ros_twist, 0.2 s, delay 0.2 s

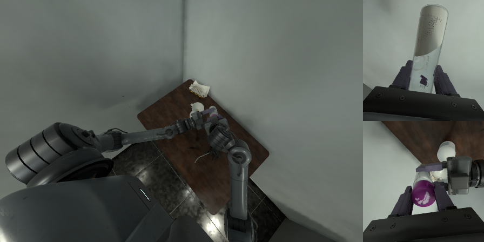R 489 81 1116, 59 33 -74, -76 54 -36, 47. L 540 108 1056, 89 -43 15, 28 78 57, 49. Base. Camera 200 39 1697, 26 25 -93, 70 -72 0

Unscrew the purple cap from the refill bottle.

right_twist: {linear: {x: -0.004, y: 0.002, z: 0.004}, angular: {x: -1.17, y: -0.67, z: 1.50}}
right_gripper: {position: 0.037}
left_twist: {linear: {x: 0.002, y: -0.002, z: -0.003}, angular: {x: 0.18, y: 0.06, z: -0.23}}
left_gripper: {position: 0.039}
cmd_vel: {linear: {x: 0.000, y: 0.000}, angular: {z: 0.00}}
